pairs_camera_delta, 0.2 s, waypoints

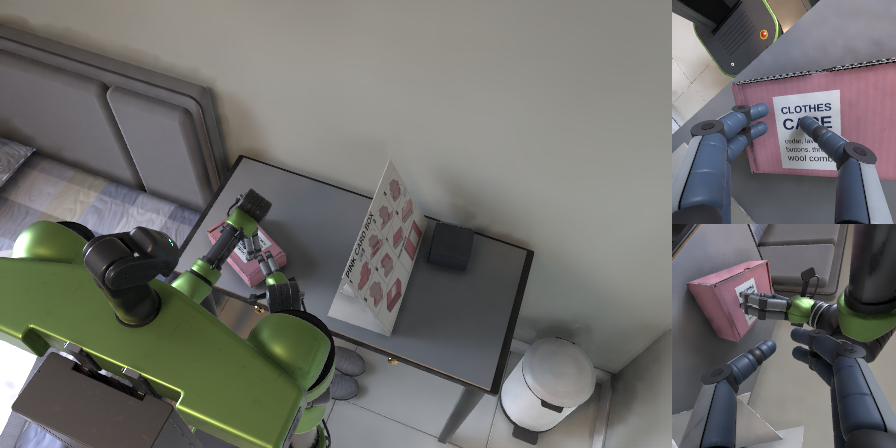R -184 104 1612, -36 -54 76, -26 -73 -64, 16, tips 0 -17 146, 12 16 147, -12 16 146. L -260 79 1784, -4 75 66, -46 -60 65, 34, tips 0 26 145, 12 -25 147, -12 -25 147. Base. Camera 1633, 1 -55 -84

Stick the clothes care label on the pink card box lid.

R: position x=+0 y=+0 z=+0 rotation rx=-0.1 ry=+0.0 rz=-0.1 grip=+1 thumb thumb_x=+0 thumb_y=+0 thumb_z=+0 index index_x=+0 index_y=+0 index_z=+0 middle middle_x=+0 middle_y=+0 middle_z=+0 | L: position x=+0 y=+5 z=+7 rotation rx=-0.1 ry=+0.2 rz=+0.1 grip=+1 thumb thumb_x=+0 thumb_y=+1 thumb_z=+1 index index_x=+0 index_y=+0 index_z=+0 middle middle_x=+0 middle_y=+0 middle_z=+0 | base forward=+0 left=+0 turn_left=+0.0
